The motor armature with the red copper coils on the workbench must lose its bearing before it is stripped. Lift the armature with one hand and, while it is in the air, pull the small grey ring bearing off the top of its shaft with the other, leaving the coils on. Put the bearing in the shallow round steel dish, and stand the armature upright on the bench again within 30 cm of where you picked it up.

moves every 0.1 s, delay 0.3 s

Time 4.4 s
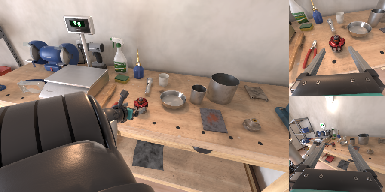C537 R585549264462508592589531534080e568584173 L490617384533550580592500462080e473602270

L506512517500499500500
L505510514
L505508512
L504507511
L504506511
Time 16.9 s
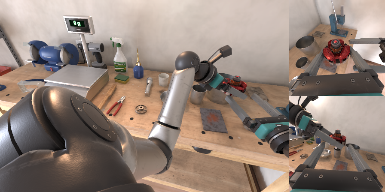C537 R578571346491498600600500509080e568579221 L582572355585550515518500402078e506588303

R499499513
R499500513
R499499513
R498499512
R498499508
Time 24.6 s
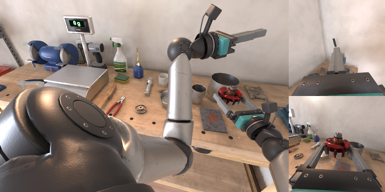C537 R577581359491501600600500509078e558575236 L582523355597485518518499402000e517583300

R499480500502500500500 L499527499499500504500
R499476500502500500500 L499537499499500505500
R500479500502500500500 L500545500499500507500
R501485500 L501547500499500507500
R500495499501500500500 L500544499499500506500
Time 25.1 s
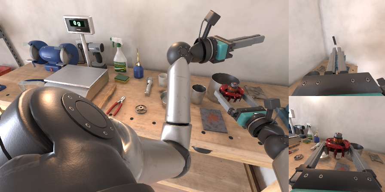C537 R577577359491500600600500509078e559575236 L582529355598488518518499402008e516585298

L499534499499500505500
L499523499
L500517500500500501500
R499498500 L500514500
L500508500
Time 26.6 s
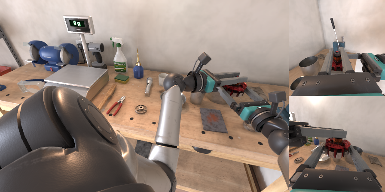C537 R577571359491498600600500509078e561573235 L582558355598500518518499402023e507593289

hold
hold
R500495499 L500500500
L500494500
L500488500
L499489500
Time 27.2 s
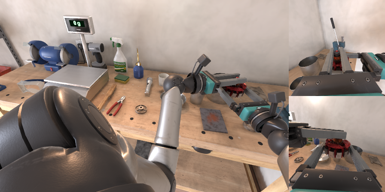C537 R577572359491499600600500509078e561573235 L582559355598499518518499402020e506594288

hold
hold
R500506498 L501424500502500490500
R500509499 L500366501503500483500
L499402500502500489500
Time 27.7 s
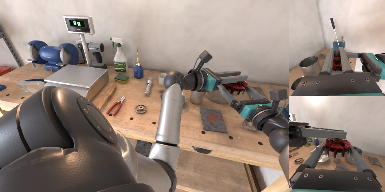C537 R577570359491498600600500509078e562573235 L582557355598501518518499402020e507593290

L499472500500500496500
hold
hold
L501502499
hold
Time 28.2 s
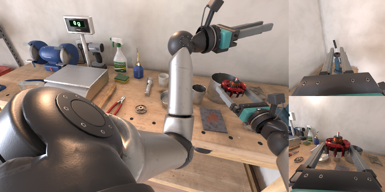C537 R577573359491499600600500509078e561574236 L582519355597484518518499402019e518581302

R499497499
hold
R500497500
hold
hold
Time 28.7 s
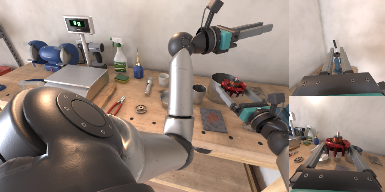C537 R577572359491498600600500509078e561574236 L582519355597484518518499402019e518581302

hold
L495508509498497503500
L489518519497494506500
L483527528495491509500
L480532534494489511500
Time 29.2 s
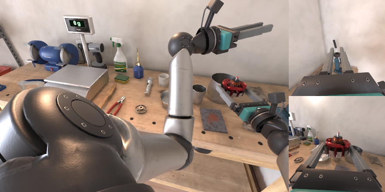C537 R577572359491498600600500509078e561574236 L582520355597484518518499402019e518581302

L478535536494488512500
L477536537493488512500
L477536536493488512500
L477536536493487512500
R500498499 L477536536494487512500
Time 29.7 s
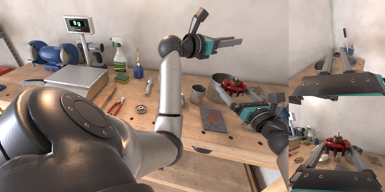C537 R577572359491498600600500509078e561574236 L574535371594503535535495406019e512583305

L477535536494488512500
L476535536493488512500
L476537535493487512500
L478539531494489511500
L481542528495490509500
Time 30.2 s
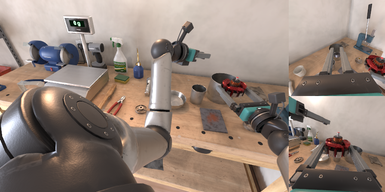C537 R577572359491498600600500509078e561574236 L560557394578532554559494419019e505582312

L484546523497492507500e490504500
L486549519498494506500e489507498
L490550513e491508495
L494551509499498501500e492508493
L495552506
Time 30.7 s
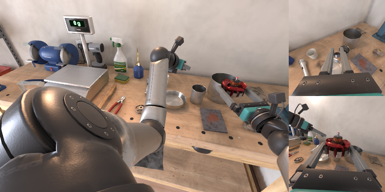C537 R577572359491498600600500509078e561574236 L550581410560550563573499432019e500583313

L495551505
L496551505
L496549505
L496540504
L498528502
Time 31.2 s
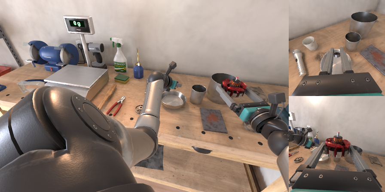C537 R577572359491498600600500509078e561574236 L547607414557552564574499433019e497586311

L499518501
L499514500
L500513500
L500511500
L500506499
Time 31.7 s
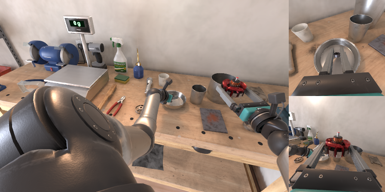C537 R577572359491498600600500509078e561574236 L545628417557551564574500433019e495585314

L499502499500500500514
hold
hold
hold
hold
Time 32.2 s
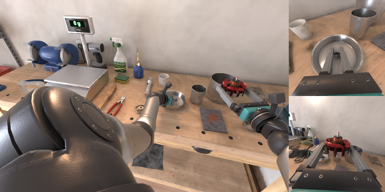C537 R577572359491498600600500509078e561574236 L546631417557551564575500433022e495584315

hold
L500488500
L501474499
L501461497500501500500
L502456492500502500540e499506493
L505455482500505500540
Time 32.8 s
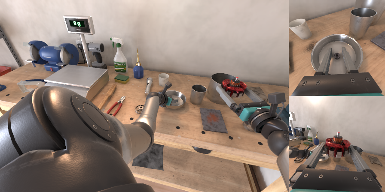C537 R577572359491498600600500509078e561574236 L545630416557552564574500433033e495585314

L509459470500509500540
L511461463500511500535
L512463461500512499500
L512463460501513499500
L512463459501513499500
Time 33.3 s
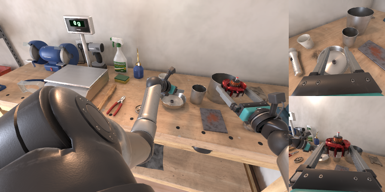C537 R577572359491498600600500509078e561574236 L548605407563552558568500427058e494590307

L512463459500513499500e497501500
L512463459500513500500e498499503
L512463459500513500500e501497505
L512463459500513499500
L511463460500513499500
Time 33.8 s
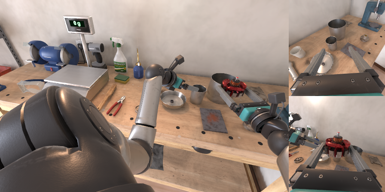C537 R577572359491498600600500509078e561574236 L553587387574551545552500415080e493592304

L511463460500513499500
L512463459500513499500
L513468462500512500500
L518488473500509500500
L523509485500506499500
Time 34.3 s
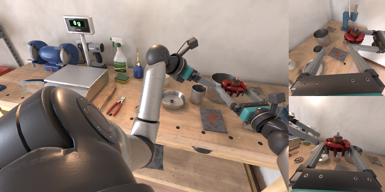C537 R577572359491498600600500509078e561574236 L559567365582550527531500405080e496589307

L521520494
L515520500500501500500
L508512501
hold
L500500500
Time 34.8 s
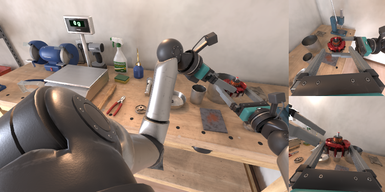C537 R577572359491498600600500509078e561574236 L568564352585550516518500402080e501588306

hold
L501500500
L506502502
L511504503
L513505503
L512506502
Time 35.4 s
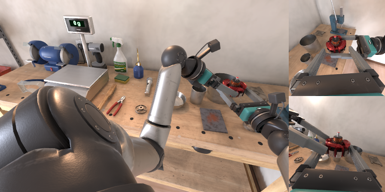C537 R577572359491498600600500509078e561574236 L571567353585550515518500402080e501589304

L511507502
L511507502
L512506502
L511506501
L506503500
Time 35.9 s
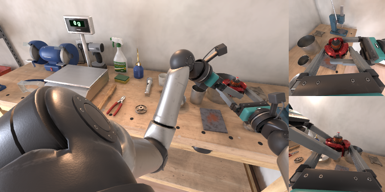C537 R577572359491498600600500509078e561574236 L578571355585550515518500402080e503589304

hold
hold
L499500500500500500460
L500500500500500500460
L500500499500500500460
L499500499500500500490
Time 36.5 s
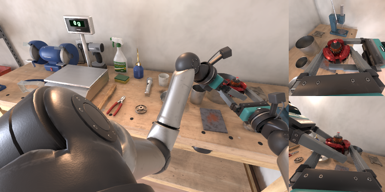C537 R577572359491498600600500509078e561574236 L582573355585550515518500402080e505588303

L499500499500500500490
L500500499500500500490
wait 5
R499499500500500500510
hold
L500498500
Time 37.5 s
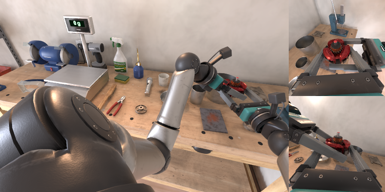C537 R577572359491498600600500509078e561574235 L582573355585550515518500402078e505588303

hold
R501503494
R502502485 L499495500500500499500
R502502478
R502502474
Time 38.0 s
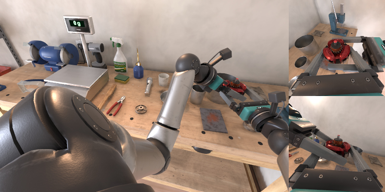C537 R577572359491498600600500509080e561573236 L582574355585551515517500402078e505589302

R503501469
R504501460
R504501453 L494500503500498500500
R504500451501500500500 L484505509500494500500
R502500457 L473510517501490499500e483510494
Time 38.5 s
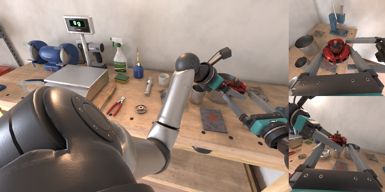C537 R579573342491499600600500509080e570579217 L582574355585550515517500402078e505588303

R502500466 L463514524501486499500e478512492
R501499479 L458517527500484500500
R500499491 L457518527500484500500
L457518527500484500500
L457518527500484500500
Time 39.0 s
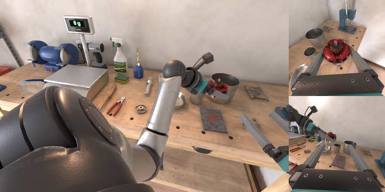C537 R580573323492498600600500508080e574581198 L569580364581550530535500406078e498592300

L457518526501484500500
L456518526501484500500e486506490
L455518526500484500500e487505492
L455518526500484500500e491503494
L456518526500484500500e494502494
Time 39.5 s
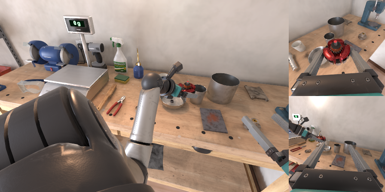C537 R580573321491498600600500509080e574582196 L543592381567550555564500423078e488598293

L456517526501483500500e503501495
L456517525501483500500e510500497
L457518524500484500500
L461515522500486500500
L469511517501489500500
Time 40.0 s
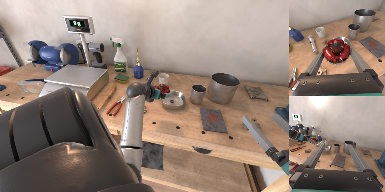C537 R580573322491498600600500509080e574582196 L519603396546550573584500446078e487599290

L481505510501493500500
L493500503
hold
hold
hold
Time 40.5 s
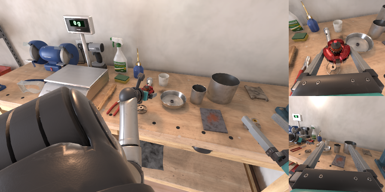C537 R580573322491498600600500509080e574582196 L505610404533550580592500462078e488598291

hold
R501500499
R501501499
hold
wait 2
L492505498
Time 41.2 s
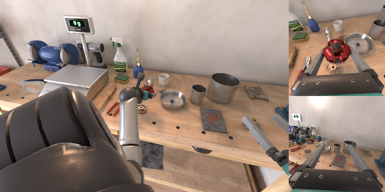C537 R580573321491498600600500509080e573582196 L505610404533550580592500462078e488598291

L484512496
L481517495500499500500
L485517496
L492518497
L496516498
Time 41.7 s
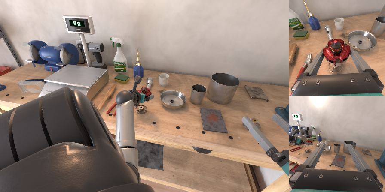C537 R580573321491498600600500509080e573582196 L501614404533550580592500462078e485599290

L499512499
L500509499
hold
hold
L499497499
